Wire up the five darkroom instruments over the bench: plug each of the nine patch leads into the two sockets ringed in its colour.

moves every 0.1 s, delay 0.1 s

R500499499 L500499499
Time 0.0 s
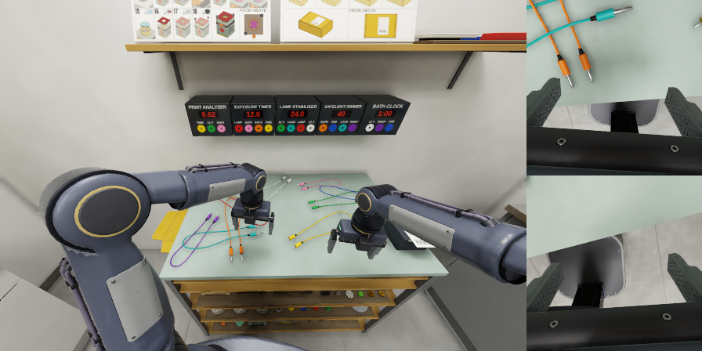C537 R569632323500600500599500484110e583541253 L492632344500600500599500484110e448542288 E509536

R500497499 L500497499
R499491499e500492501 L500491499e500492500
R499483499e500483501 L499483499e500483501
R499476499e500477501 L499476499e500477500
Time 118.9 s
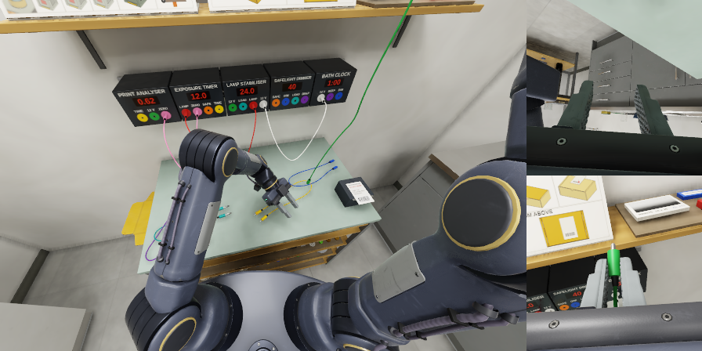C550 R570493373499526597600500501012e553531261 L531656332563562453560500580043e475561311 E500550

hold
hold
hold
hold
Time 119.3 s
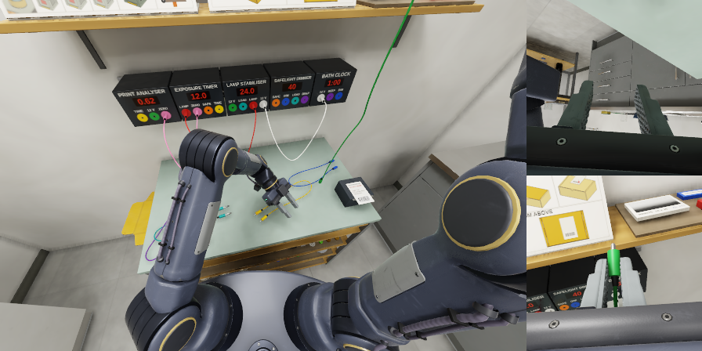C550 R570493373499526597600500501012e553531261 L531656332563562453560500580043e475561311 E500550

hold
hold
hold
hold
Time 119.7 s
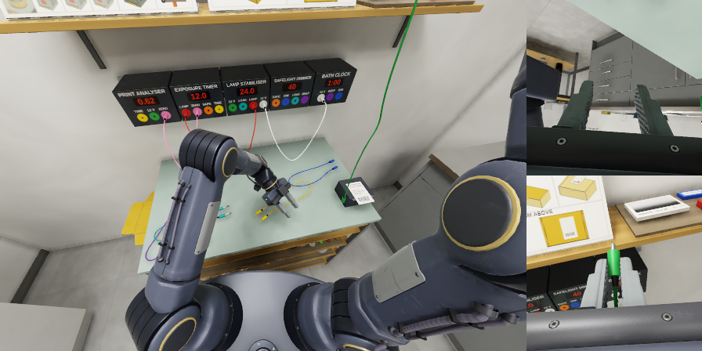C550 R570493373499526597600500501012e553531261 L531656332563562453560500580043e475561311 E500550

hold
hold
hold
hold
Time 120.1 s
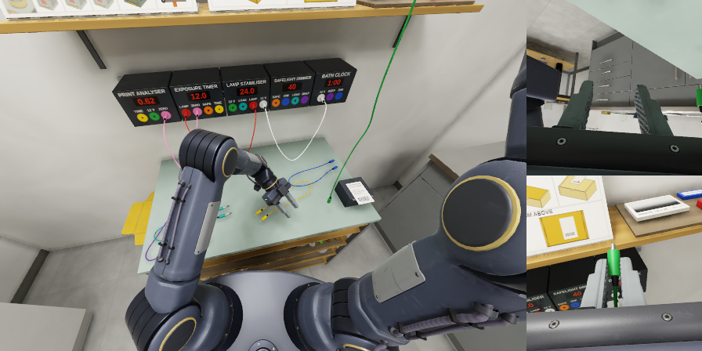C550 R570493373499526597600500501012e553531261 L531656332563562453560500580043e475561311 E500550

hold
hold
R494504497497500500500 L502503509500497500500
R489510496494500500500 L505506519500493500500
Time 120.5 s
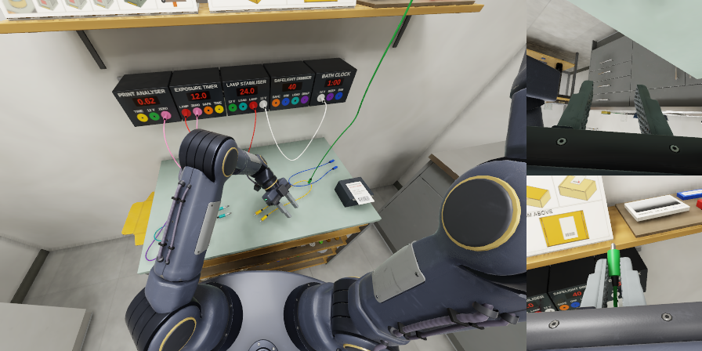C550 R570493373499526597600500501012e553531261 L531656332563562453560500580043e475561312 E500550

R485515496491500500500 L507509527500490500500
R483517495489500500500 L509510531501488500500
R481519494488500500500 L510512534501487500500e505516511
R481519494489500500500 L510511534501487499500e505517510
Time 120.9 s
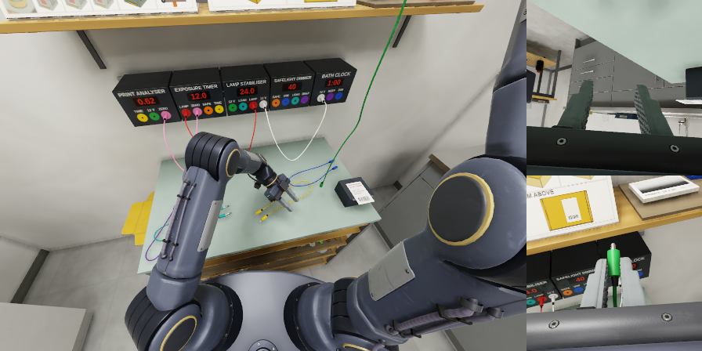C550 R564499372500539592600500501012e549531263 L534660344569562463547500588043e476567316 E500550

R482520494489500500500 L510511534500487499500
R483521494489500500500 L509510532500487500500
R486521495491500500500 L507507524500490500500
R489520495494500500500 L504505516501493500500
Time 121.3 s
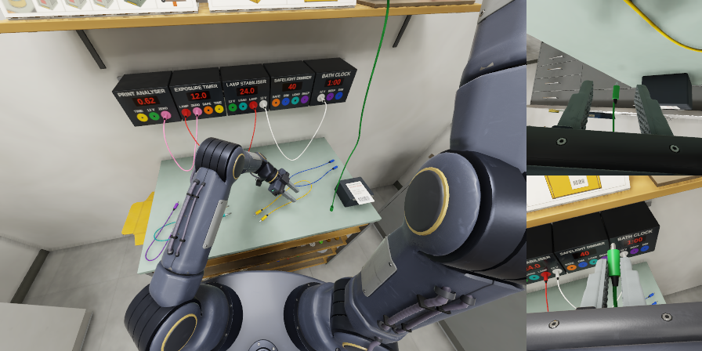C550 R557508370500553585600500500012e545531264 L538664358575562475531500595043e477573319 E500550

R493518496496500500500 L502503509501496500500
R496515497 L501501506501497500500
R498509498499500500500 L501500502
hold
